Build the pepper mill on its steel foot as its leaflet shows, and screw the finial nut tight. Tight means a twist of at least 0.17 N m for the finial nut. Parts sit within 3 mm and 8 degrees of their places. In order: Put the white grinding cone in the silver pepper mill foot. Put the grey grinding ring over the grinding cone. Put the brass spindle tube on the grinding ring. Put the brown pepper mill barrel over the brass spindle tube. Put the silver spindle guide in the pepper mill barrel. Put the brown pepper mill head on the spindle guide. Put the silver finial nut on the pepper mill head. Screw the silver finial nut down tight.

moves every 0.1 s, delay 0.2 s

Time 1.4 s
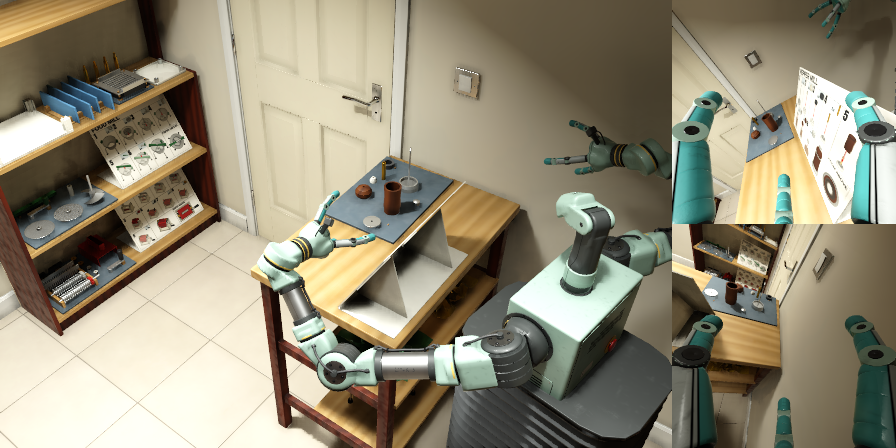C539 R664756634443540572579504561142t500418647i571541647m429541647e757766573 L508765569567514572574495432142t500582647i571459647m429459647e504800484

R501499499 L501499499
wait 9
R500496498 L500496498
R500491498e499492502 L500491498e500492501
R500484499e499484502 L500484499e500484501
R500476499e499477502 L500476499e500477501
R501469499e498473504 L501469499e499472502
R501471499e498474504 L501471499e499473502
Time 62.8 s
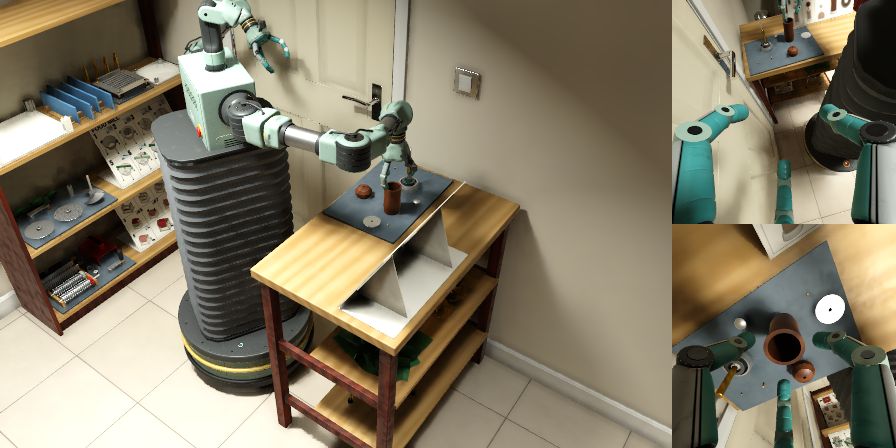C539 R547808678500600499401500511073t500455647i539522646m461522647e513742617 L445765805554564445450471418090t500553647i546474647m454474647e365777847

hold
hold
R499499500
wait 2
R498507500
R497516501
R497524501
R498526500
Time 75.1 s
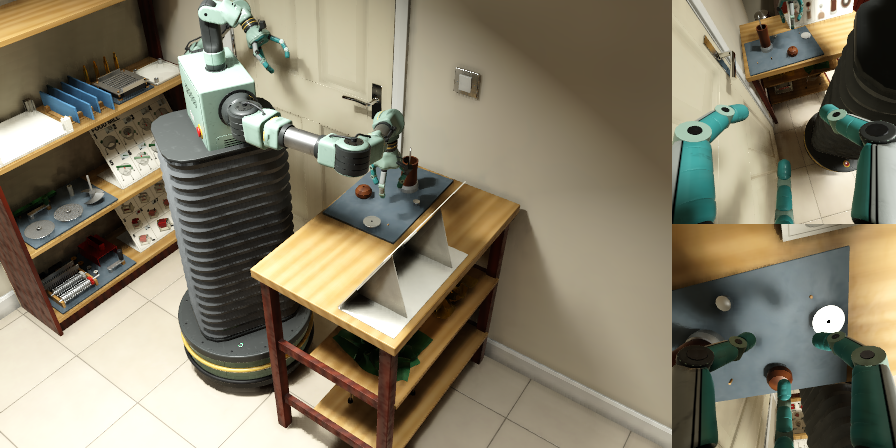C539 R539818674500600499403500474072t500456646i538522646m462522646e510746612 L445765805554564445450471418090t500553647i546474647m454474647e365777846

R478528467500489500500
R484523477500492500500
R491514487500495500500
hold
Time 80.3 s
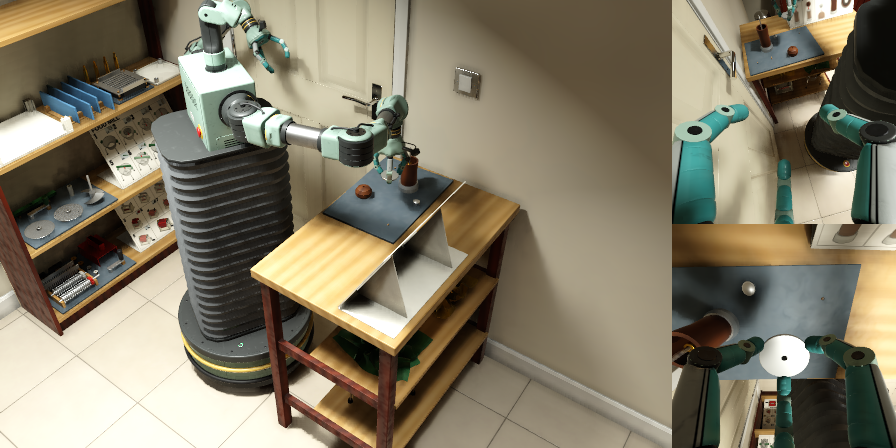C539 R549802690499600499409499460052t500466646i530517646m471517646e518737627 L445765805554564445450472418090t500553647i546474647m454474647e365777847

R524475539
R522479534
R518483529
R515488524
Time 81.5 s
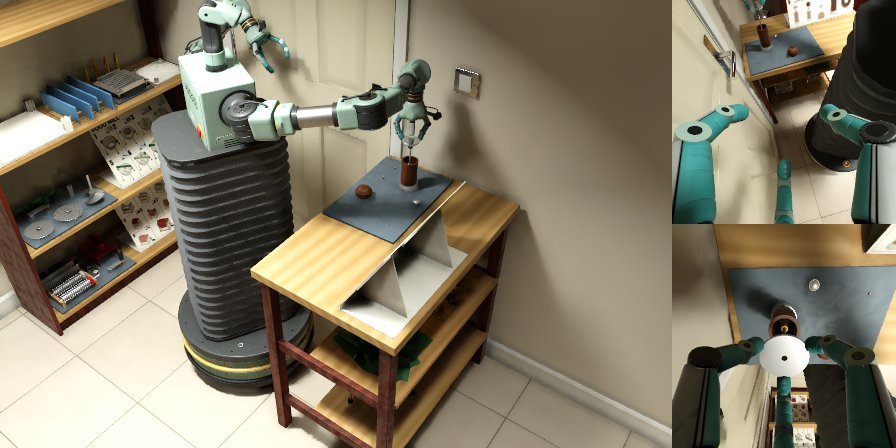C539 R563791712500600499409500460052t500466646i530518646m471516646e525731653 L445765805554564445450471418090t500553647i546474647m454474647e365777847

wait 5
R499498498
hold
hold
R500507498i487492495m514494496
R500514498
R500519498
R499518499
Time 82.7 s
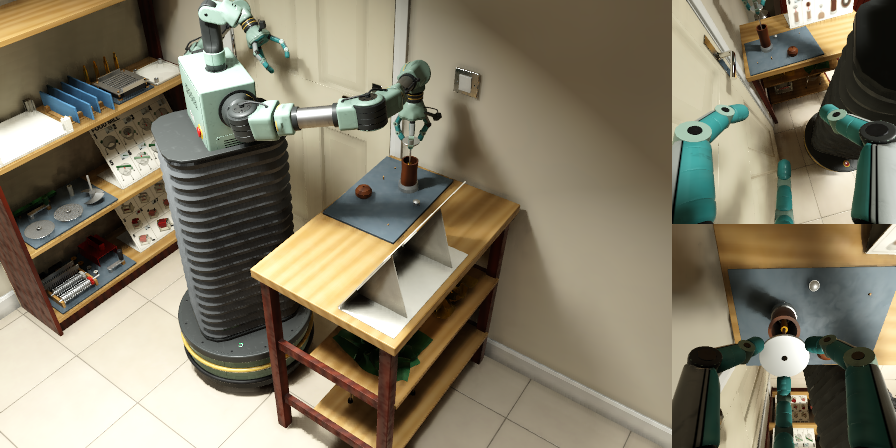C539 R564794711500600499409499460052t500466646i530517646m471517646e525732652 L445765805554564445450471418090t500553647i546474647m454474647e365777847

R499514499
R499510499
R499505499
hold
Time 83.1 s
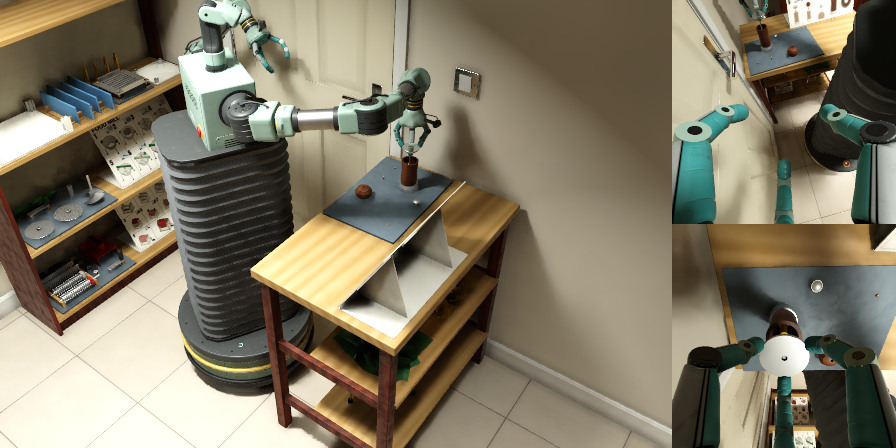C539 R564799711500600499409500460052t500466646i530517646m471517646e526736652 L445765805554564445450471418090t500553647i546474647m454474647e365777847

hold
Ri486494496m513493496
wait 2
R498498500
R498496500
R499496498
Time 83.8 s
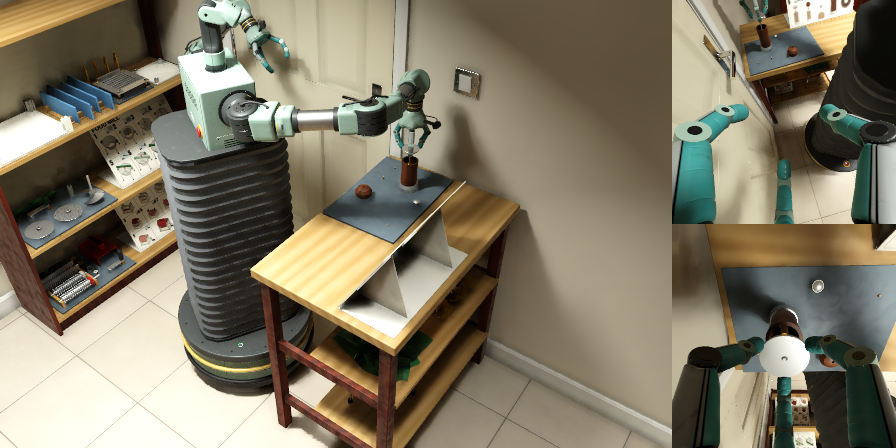C539 R564799711500600499409500460052t500466646i530518646m471517646e526736652 L445765805554564445450471418090t500553647i546474647m454474647e365777847

R500497496
R500499498
R500499501
R499500500
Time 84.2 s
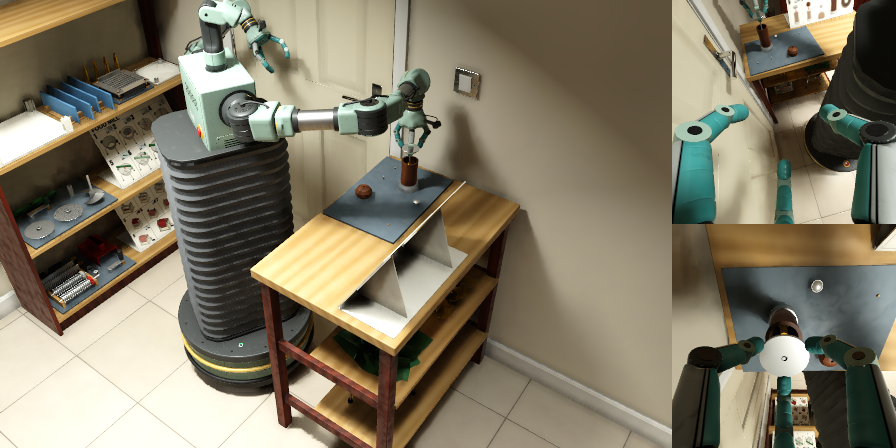C539 R564799711500600499409500460052t500466646i530518646m471517646e526735652 L445765805554564445450471418090t500553647i546474647m454474647e365777847

R498499498
R499500497
R501499499
R500499500
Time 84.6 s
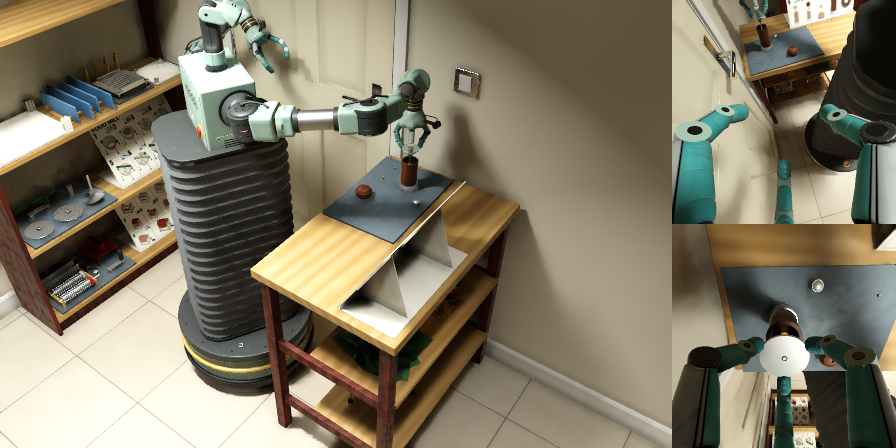C539 R564799711500600499409500460052t500466646i530518646m471517646e526736652 L445765805554564445450471418090t500553647i546474647m454474647e365777847

R497500500
R497500499
R499500498
hold
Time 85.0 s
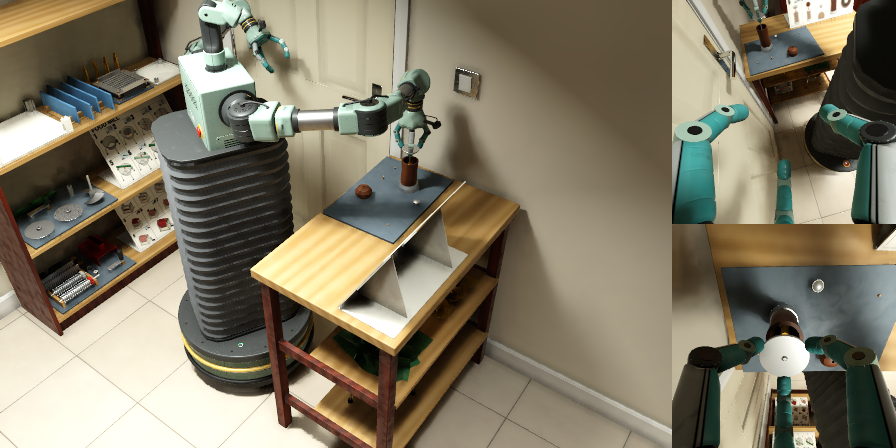C539 R563799712500600499409500460052t500466646i530518646m471517646e526736652 L445765805554564445450471418090t500553647i546474647m454474647e365777847

hold
hold
R499506499
R499513499
R499518498
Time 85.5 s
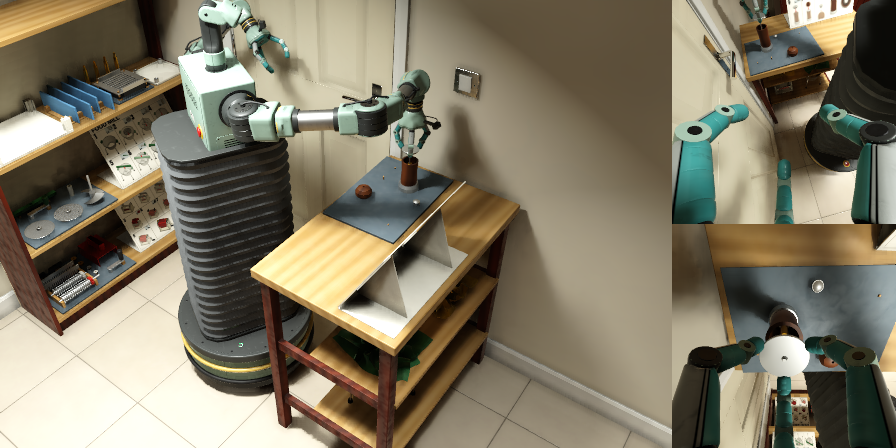C539 R564799711500600499409500460052t500466646i530518646m471517646e526736652 L445765805554564445450471418090t500553647i546474647m454474647e365777847

R500517498
R500515498
R499512499
R499509499
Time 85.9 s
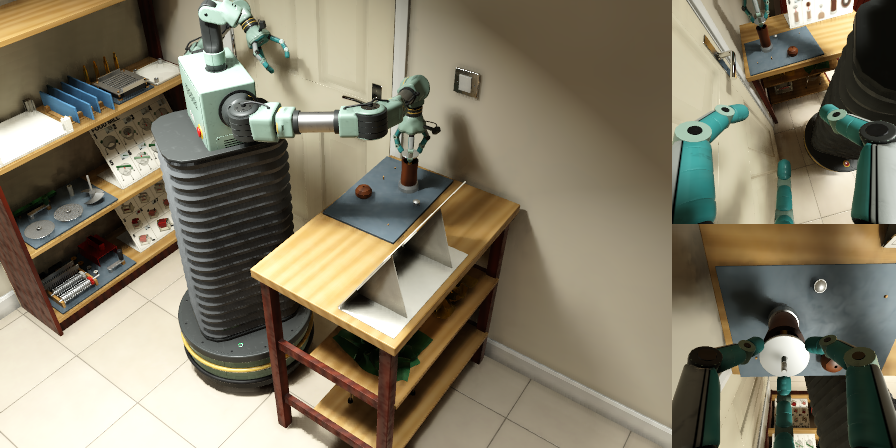C539 R564806711500600499409499460052t500466646i530518646m471517646e526740652 L445765805554564445450471418090t500553647i546474647m454474647e365777847

R499506499
hold
hold
hold
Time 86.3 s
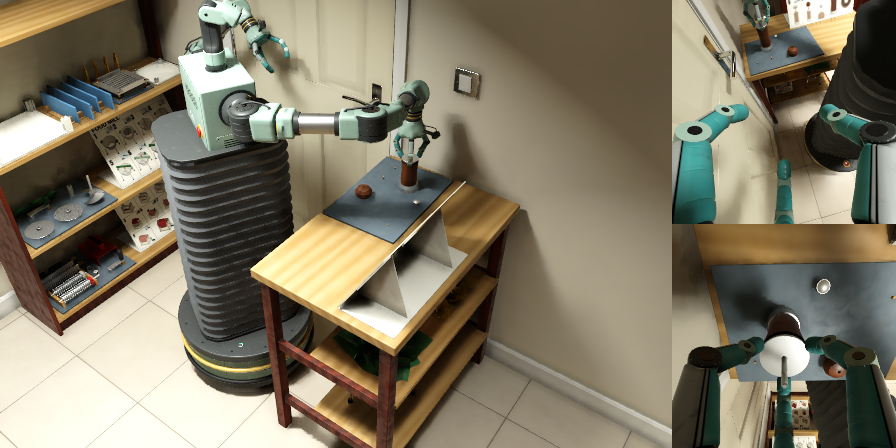C539 R564809711500600499409500460052t500466646i530518646m471517646e526742652 L445765805554564445450471418090t500553647i546474647m454474647e365777847

hold
R499501499
R499502499t500507498i490494497m511495497
R499502499t500502499i496498499m504498499
Rt500499500i501500500m499500500
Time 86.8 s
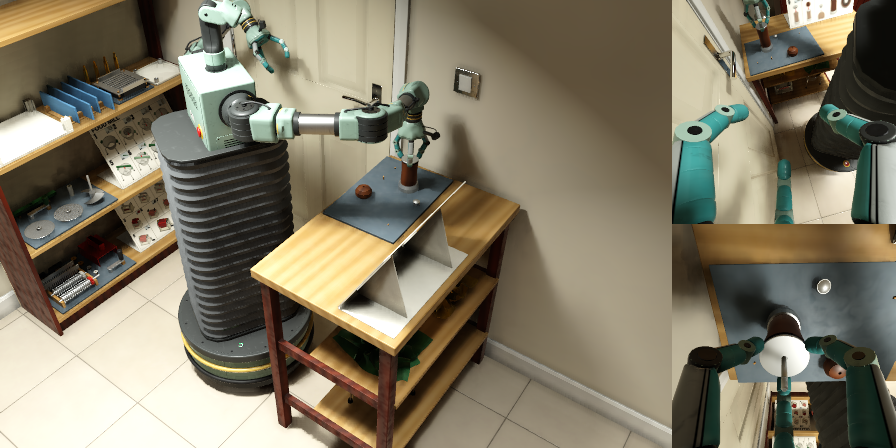C539 R564810711500600499409500460052t500466646i530518646m471517646e526742652 L445765805554564445450471418090t500553647i546474647m454474647e365777847

Rt500498500i502501500m498501500
Rt500497500i503502500m497502500
Rt500496500i503502500m497502500
Rt500495500i504502500m495503500
hold
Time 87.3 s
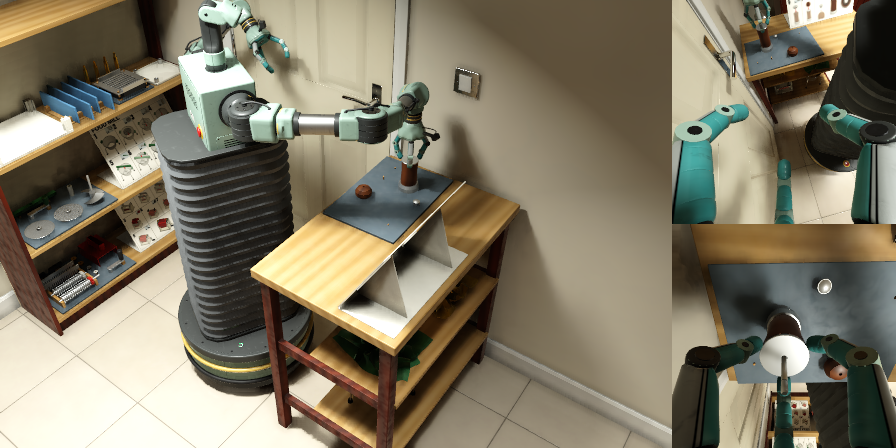C539 R564810711500600499409500460058t500463646i533519646m468518647e526742652 L445765805554564445450471418090t500553647i546474647m454474647e365777847

hold
Ri501500501
Rt500499501
hold
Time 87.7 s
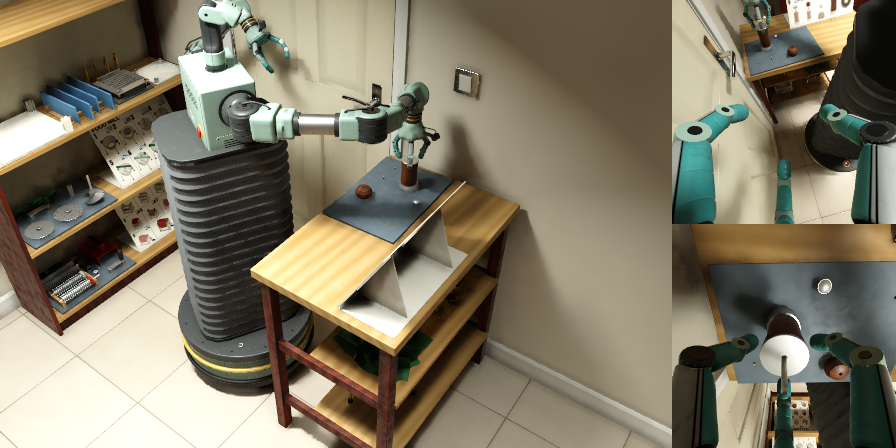C539 R564810711500600499409500460067t500458647i536521647m464521646e526742652 L445765805554564445450471418090t500553647i546474647m454474647e365777847

hold
R498487499
R496474498t500497500i503502500m497502500
R490458496
R481451493
R467455489
R454466485
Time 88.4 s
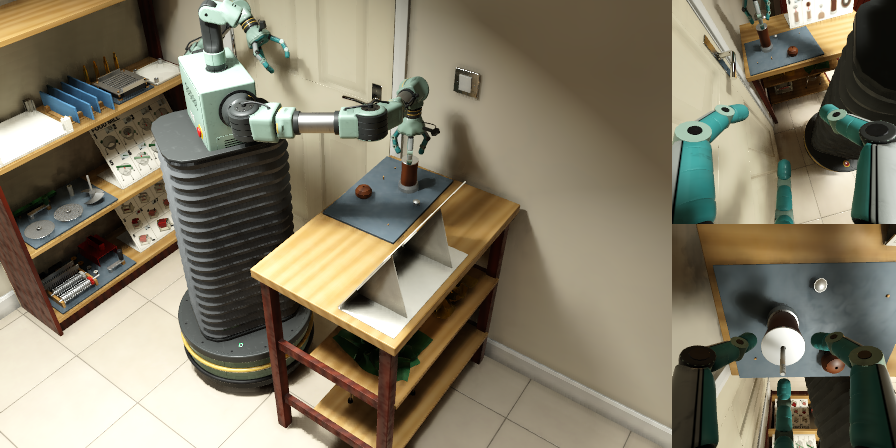C539 R562801711500600499409500460072t500456647i538522647m462522646e525736650 L445765805553564445450471418090t500553647i546474647m454474647e365777847

R445483483
R441498482
R443515482
R447529483
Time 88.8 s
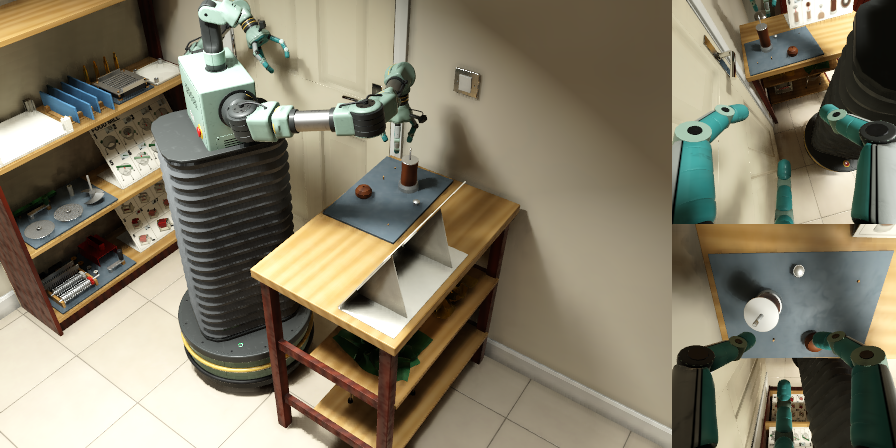C539 R547791707501600500409500459073t500455647i539523647m461522646e522731639 L445765805554564445450471418090t500553647i546474647m454474647e365777847

R456542486
R465550489
R475555492
R483555494
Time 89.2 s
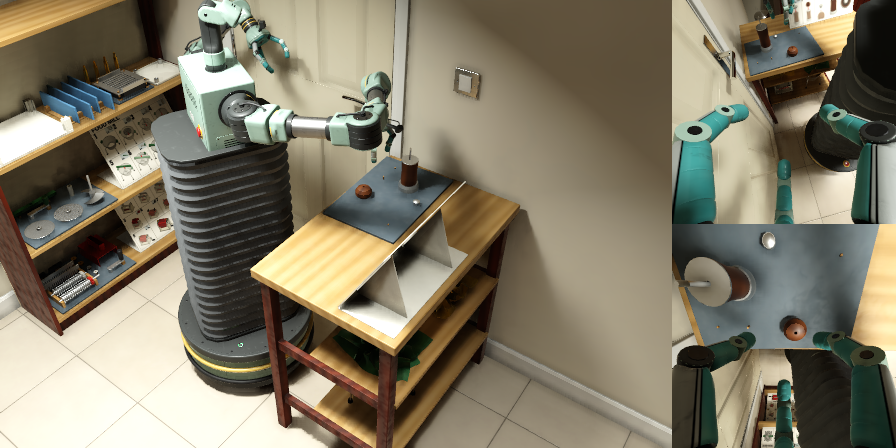C539 R529803702500600499409500460074t500455647i539523647m461523646e521739633 L445765805554564445450471418090t500553647i546474647m454474647e365777847

R490549496
R494539497
R497524498
hold
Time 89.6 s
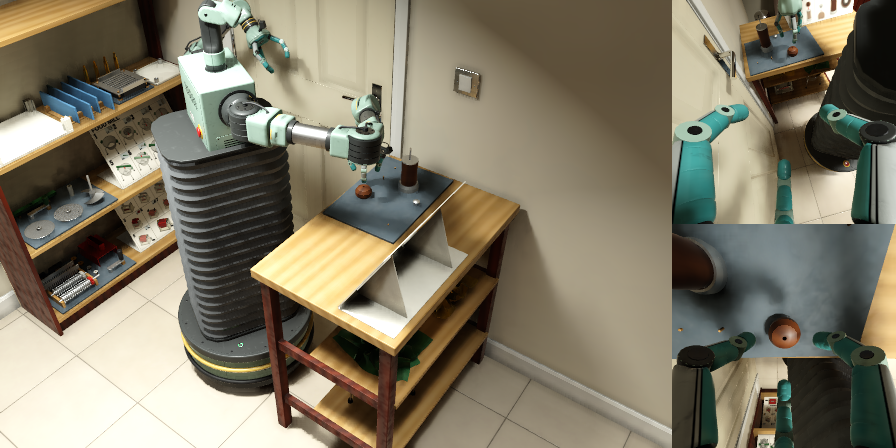C539 R525821701500600499409499460074t500455647i539523647m461523646e521749632 L445765805554564445450471418090t500553647i546474647m454474647e365777847

R499503499
hold
hold
hold
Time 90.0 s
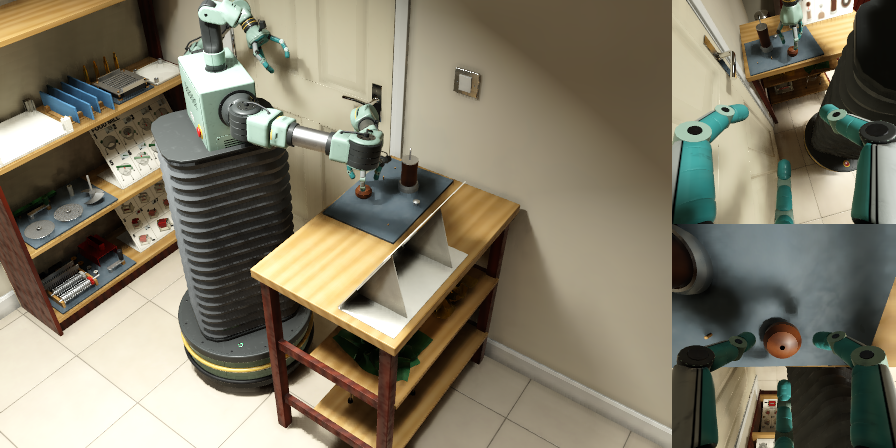C539 R524824700500600499409500460074t500455647i539523647m461523646e521751632 L445765805554564445450471418090t500553647i546474647m454474647e365777847

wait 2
R499507501
R499517502
R499525501
R500526500
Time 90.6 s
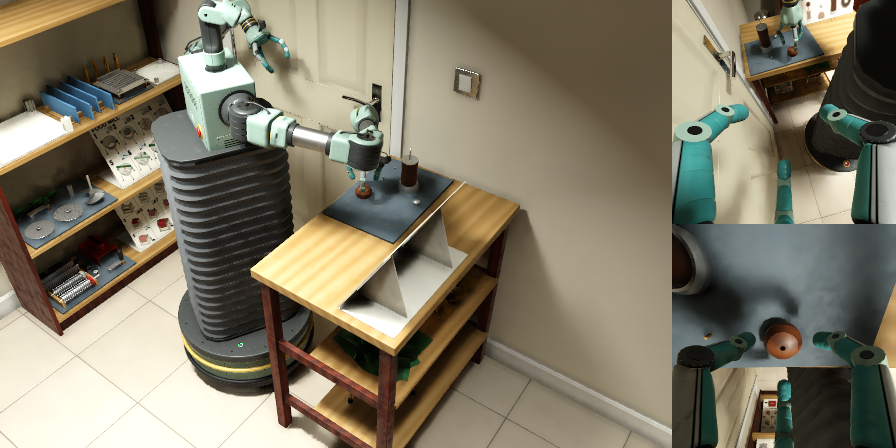C539 R524826701500600499409500460074t500455647i539523647m461523646e521753632 L445765805554564445450471418090t500553647i546474647m454474647e365777847

R500522499
R499516499
R499509499
hold
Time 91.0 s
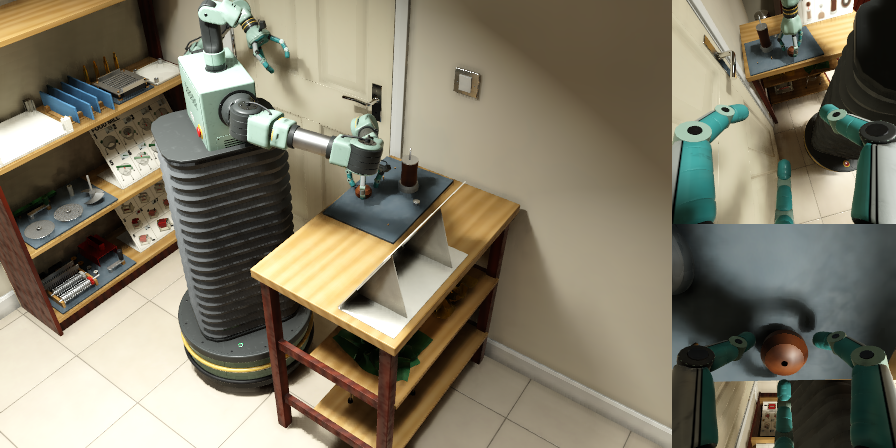C539 R524834701500600499409499460074t500455647i539523647m461523646e521757634 L445765805554564445450471418090t500553647i546474647m454474647e365777847

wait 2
Rt500504500i496498500m503498500
Rt500505500i496497500m504497500
Rt500505500i496497500
Rt500506500i495497500m504498500
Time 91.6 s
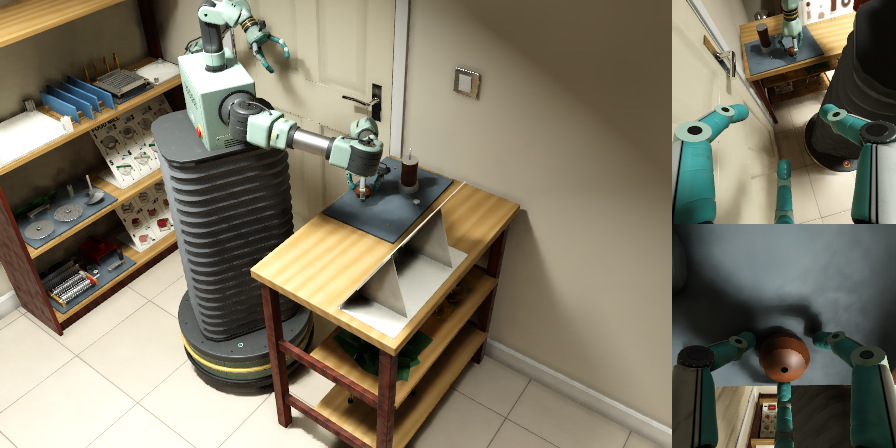C539 R524835701500600499409500460071t500457647i538522647m462522646e521758634 L445765805554564445450471418090t500553647i546474647m454474647e365777847

Rt500506500i495498500m504498500
Rt500506500i495498500m504498500
Rt500506500i495497500m504498500
Rt500506500i495497500m504498500
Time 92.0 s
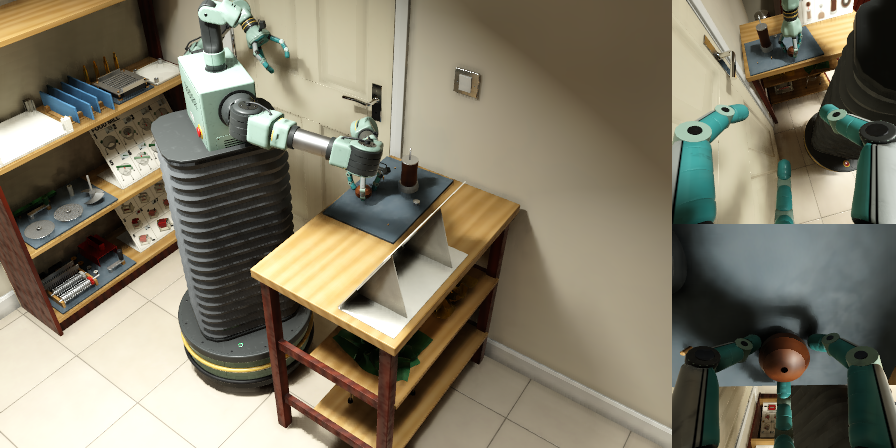C539 R524835701500600499409500460057t500465647i532519647m467519647e521758634 L445765805554564445450471418090t500553647i546474647m454474647e365777847

Rt500501500i499499500m504498500
Rt500504498i496497498m503498499
Rt500509497i489493496m510494497
Rt500515495i483490493m515491494
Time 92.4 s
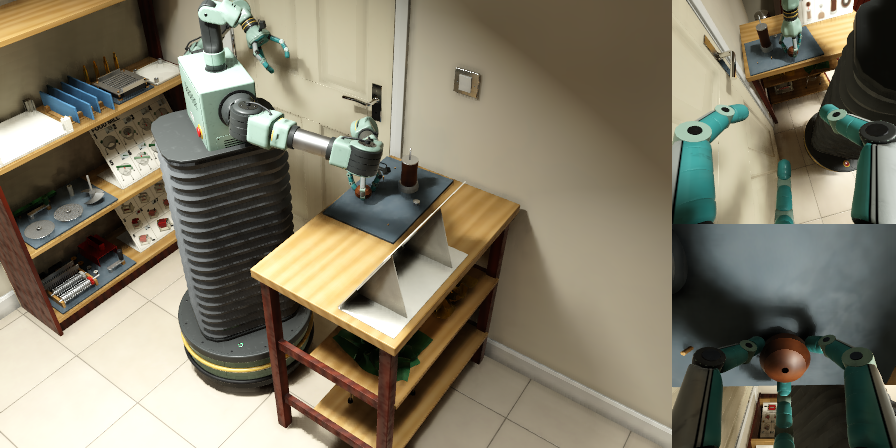C539 R524835701500600499409500460053t500467647i530518647m469518647e521758634 L445765805554564445450471418090t500553647i546474647m454474647e365777847

R499497499t500515495i482489493m517490494
R499490499
R500479499
R502463500
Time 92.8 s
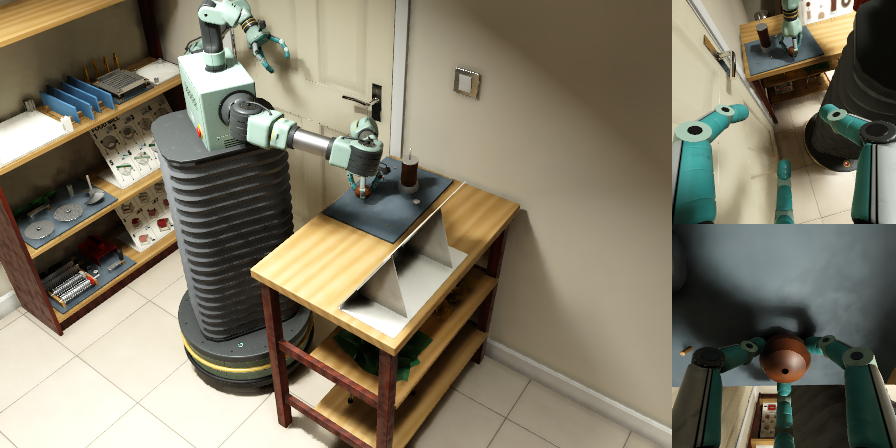C539 R524835701500600499409500460050t500468646i529517646m470517646e521758634 L445765805553564445450471418090t500553647i546474647m454474647e365777847

R503450501500499500500e502470498
R508440502500497500500e503462501
R513436504500494500500
R521437506500492500500
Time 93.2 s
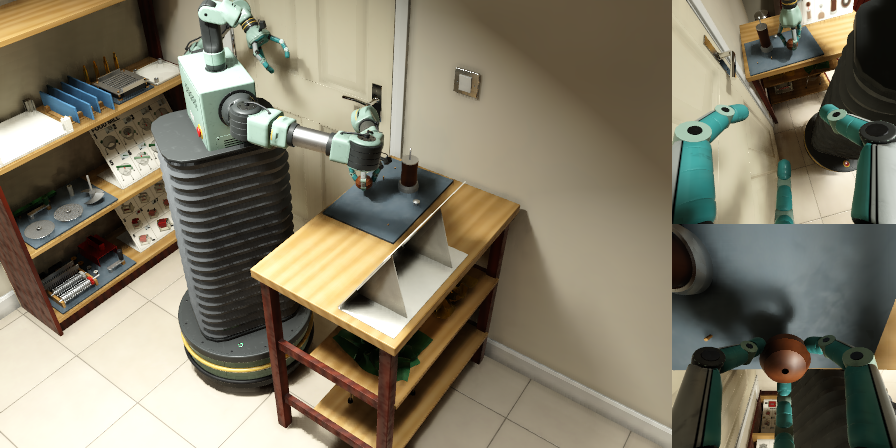C539 R526820701500600500409500459050t500468646i529517646m470517646e521749633 L445765805554564445450471418090t500553647i546474647m454474647e365777846

R530440508500491500500
R540449511500491500500
R548460513500491500500
R550471514500491500500
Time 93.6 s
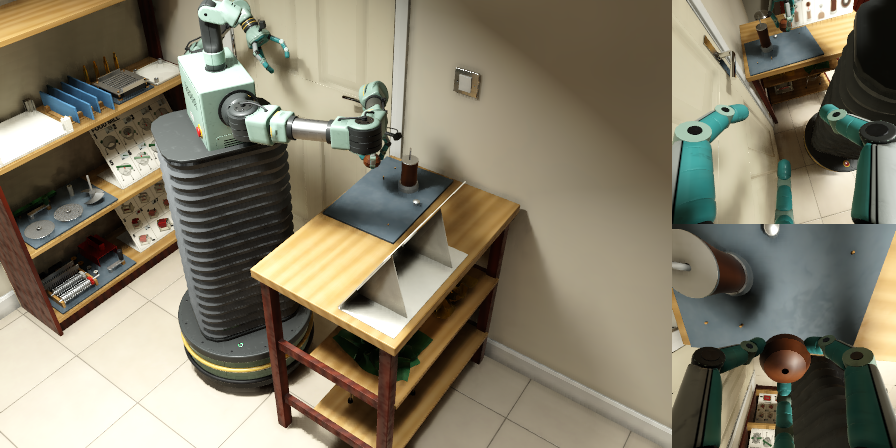C539 R535800704500600500413500450050t500468646i529517646m470517646e522736635 L445765805554564445450471418090t500553647i546474647m454474647e365777847

R549479513500492500500
R545485511500493500500
R539488510500494500500
R532490508500495499500
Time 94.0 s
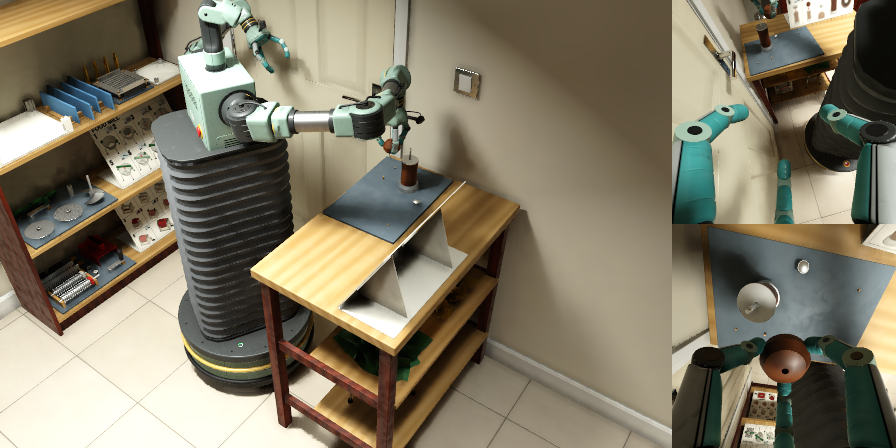C539 R552792709499600500419499442050t500468646i529517646m470517646e524731644 L445765805554564445450471418090t500553647i546474647m454474647e365777847

R526492506
R519493504501497499500
R513495503
R507497501
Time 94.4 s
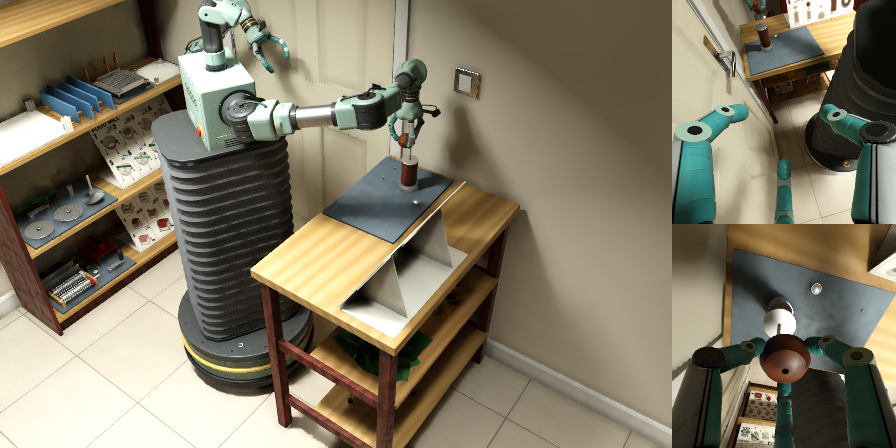C539 R562790711499600500421499438050t500468646i529517646m470517646e525729651 L445765805554564445450471418090t500553647i546474647m454474647e365777847

R503498500
hold
hold
hold
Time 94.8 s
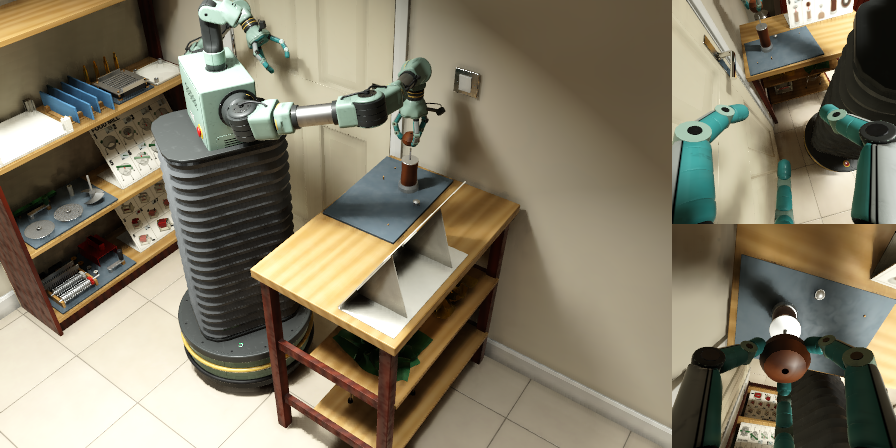C539 R564789712500600500422500437050t500468646i529517646m470517646e525729653 L445765805554564445450471418090t500553647i546474647m454474647e365777847

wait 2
R500505498
R500511498
R500516498
R499516498
R499514498
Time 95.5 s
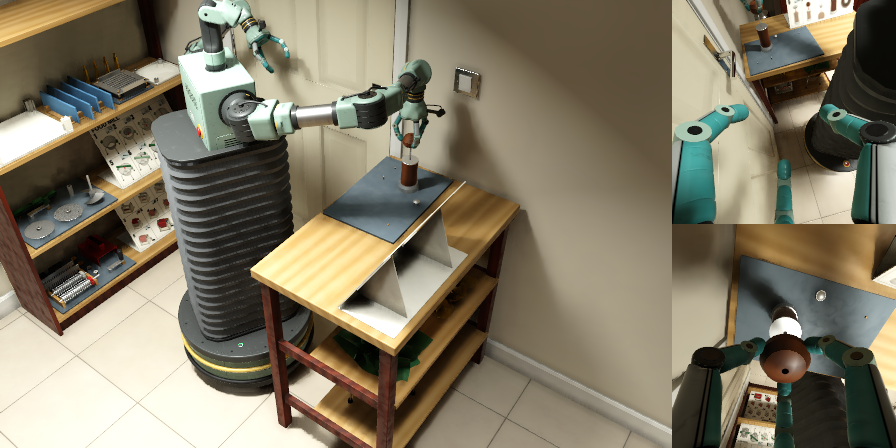C539 R564793712500600500422500437050t500468646i529517646m470517646e525731652 L445765805554564445450471418090t500553647i546474647m454474647e365777847

R499511499
R498508499
R499505499
R499503499
